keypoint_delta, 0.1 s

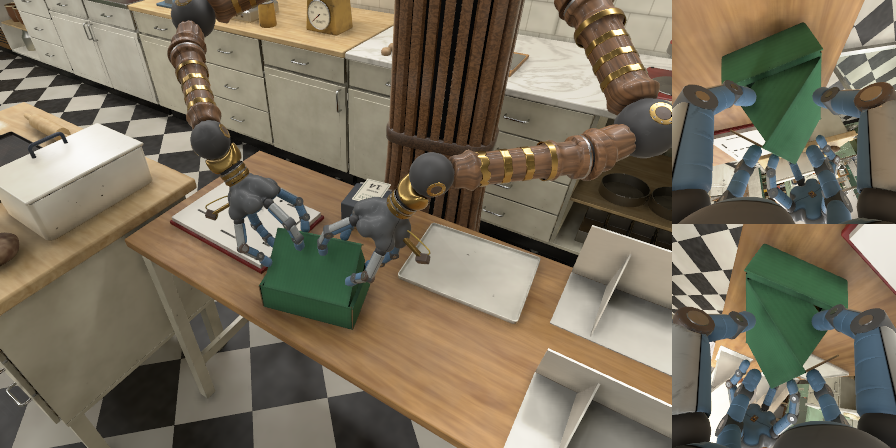R -141 715 783, 50 83 -25, 66 -17 74, 102, tips 0 -61 179, 60 0 179, 0 61 179, -61 0 179. L 6 713 731, -55 83 11, 7 18 -98, 102, tips 0 61 179, 60 0 179, 0 -61 179, -61 0 179. Base. Camera 863, -2 65 76, 100 3 0

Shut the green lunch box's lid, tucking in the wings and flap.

R478490499508500507507490493t500500500i499500500m500499500r500500500 L518488484499500510489490497t500500500i500500500m501500500r500500500 B500500500
